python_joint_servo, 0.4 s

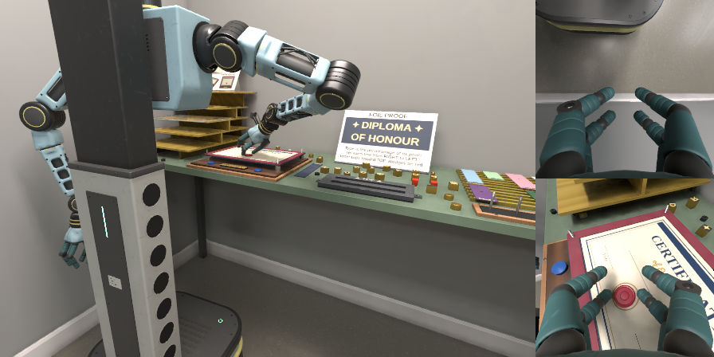R joints 33 71 -66 127 -106 28 -111, 397 -107 869, 32 69 -64, 91 -42 -1, 44, tips 18 -30 131, 19 30 131, -19 25 132, -19 -26 131. L joints -33 44 -47 69 24 -24 38, -40 359 483, -19 0 -98, -98 0 19, 25, tips 18 21 131, 19 -21 131, -19 -21 131, -19 21 131. Torso joints 699. Base. Camera -582 -608 1074, 88 37 -29, 39 -92 2
right.servo_j([0.574, 1.242, -1.145, 2.209, -1.844, 0.482, -1.930])
right.gripper.move(0.044)
right.move_thumb(0.018, -0.030, 0.131)
right.move_index(0.019, 0.030, 0.131)
right.move_middle(-0.019, 0.025, 0.132)
right.move_ring(-0.019, -0.026, 0.131)
left.servo_j([-0.570, 0.766, -0.824, 1.209, 0.420, -0.418, 0.661])
left.gripper.move(0.025)
left.move_thumb(0.018, 0.021, 0.131)
left.move_index(0.019, -0.021, 0.131)
left.move_middle(-0.019, -0.021, 0.131)
left.move_ring(-0.019, 0.021, 0.131)
torso.move(0.699)
base.move(0.000, 0.000, 0.000)

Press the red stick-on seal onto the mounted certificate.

right.servo_j([0.587, 1.255, -1.132, 2.229, -1.834, 0.499, -1.916])
right.move_thumb(0.019, -0.030, 0.131)
right.move_middle(-0.019, 0.027, 0.131)
right.move_ring(-0.019, -0.027, 0.131)
left.gripper.move(0.026)
left.move_index(0.019, -0.021, 0.132)
